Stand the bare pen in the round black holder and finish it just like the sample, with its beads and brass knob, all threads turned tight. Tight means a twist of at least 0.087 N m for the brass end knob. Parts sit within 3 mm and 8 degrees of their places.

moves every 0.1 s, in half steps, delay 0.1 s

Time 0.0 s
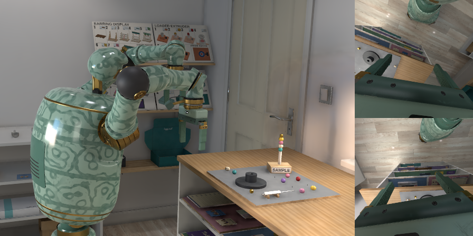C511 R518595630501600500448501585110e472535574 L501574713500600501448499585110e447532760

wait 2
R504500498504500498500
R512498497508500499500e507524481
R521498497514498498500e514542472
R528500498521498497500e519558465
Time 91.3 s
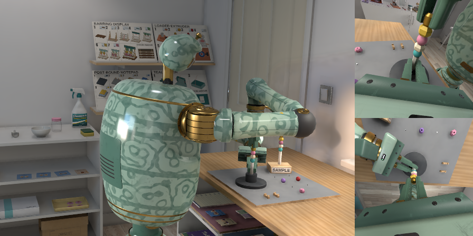C511 R578606678503600500555498417013e603568612 L578628676486535407401499515011e519597754

R498498501498606501500
R498498501500606500500
R497498499500606500500
R497498499500604500500
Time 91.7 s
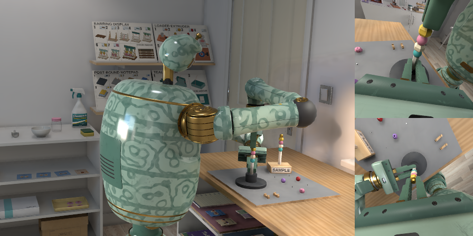C511 R578606678503600499481500402013e603559611 L578628675486535407401500515011e519597754

R497498499501606502500
R497498499501606502500e491462495
R497498499500604500500
R496498500498604501500
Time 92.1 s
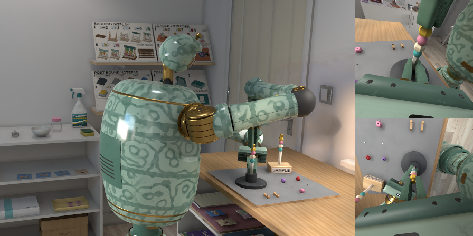C511 R579606678503600500417502445013e601550609 L577628675486535408401500515011e519597754

R495498498499604503500
R495498498501606502500
R495498498501606502500
R493498499499606503500e485466505
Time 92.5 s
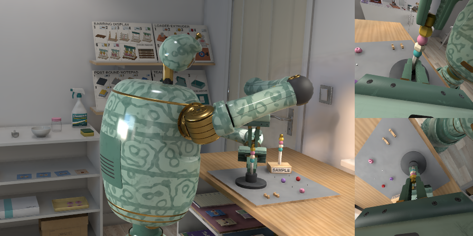C511 R579606678503600500402503520013e598541609 L577628675486535407401501516011e519597754

R494498501499606503500
R494500501499606503500
R494500501501604502500
R492498501501606502500
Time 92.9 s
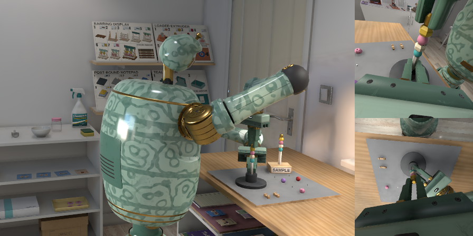C511 R579606678504600499444503583013e594533610 L577628676485534407401501516011e519597754

R492500501502608504500
R493500503502606504500
R495500502501606502500
R495500502500606500500
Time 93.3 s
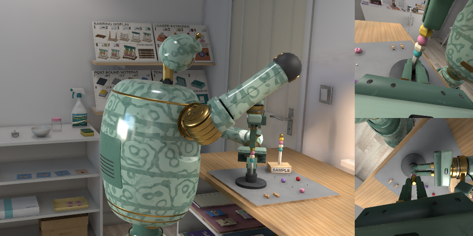C511 R579606678502600499519501598013e588524612 L577628676486534407401501516011e519597754

R496500502500598500500
R496500502502562499500
R498500501502524499500
hold
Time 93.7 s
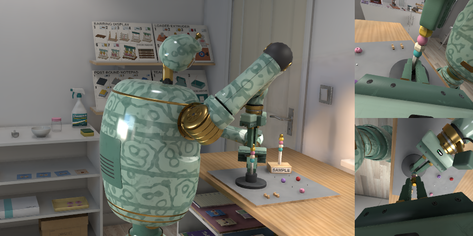C511 R579606678503600499569498573013e582517615 L577628676486534407401500516011e519597754

hold
R497500499500500500521 L500500500500498500523
hold
hold
L499498498
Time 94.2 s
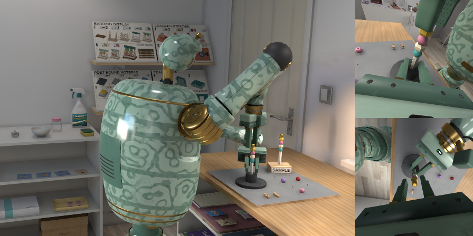C511 R578606678503600499569498572034e581516615 L578628676486535407401501515034e519597754

R500494500 L500496504
R499482498 L501492517
R499462498 L503486536
R500440500 L505476555
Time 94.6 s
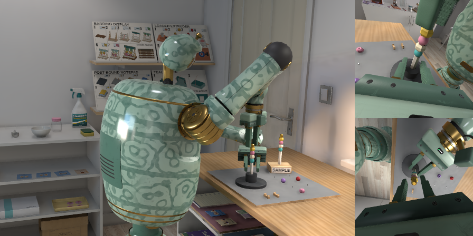C511 R578604678503600499569498572034e581516614 L578628677486534407401500515034e519597755

R500426500 L508464567
R498422501e494492476 L509454568
R499434498 L507456558
R501456497 L504466542
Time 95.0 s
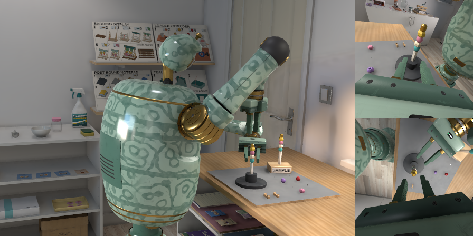C511 R578590678503600500569498572034e578512609 L580621690487534407401500514034e517591759

R500474500 L502478523
R498488501 L500490509
hold
hold
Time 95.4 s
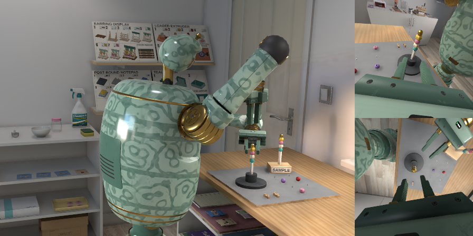C511 R578583678503600499570498572034e577511608 L580616697486535407401500515034e517588761

hold
hold
hold
hold
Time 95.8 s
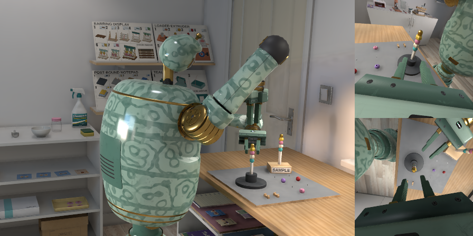C511 R578583678503600499570498572034e577511608 L580616696486534407401500515034e517588761

hold
hold
hold
hold
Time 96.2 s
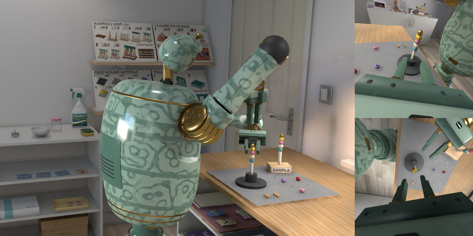C511 R578583678503600499570498572034e577511608 L580616696486534407401500515034e517588761

done
